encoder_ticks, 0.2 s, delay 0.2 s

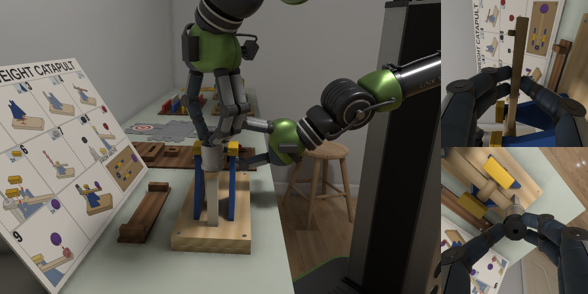R joints -31 36 54 -37 -103 -72, 601 14 939, 0 1 -100, -16 99 1, 18, tips 0 -18 146, 12 16 146, -12 17 147. L joints -32 -6 76 15 -23 -19, 509 -83 879, 77 -64 -4, -3 2 -100, 5, tips 0 12 145, 12 -10 147, -12 -10 147. Torso joints 746. Base. Camera 868 399 1069, -56 -77 -31, -81 59 0
1698,2454,2658,1621,877,1226,18,0,-18,146,12,16,146,-12,17,147,1681,1976,2916,2216,1787,1833,5,0,12,145,12,-10,147,-12,-10,147,746,0,0,2048

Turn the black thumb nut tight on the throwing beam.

1698,2462,2644,1626,858,1257,22,0,-21,146,12,18,146,-12,19,147,1680,1975,2918,2216,1786,1834,0,0,2,141,12,-1,143,-12,-1,143,746,0,0,2048
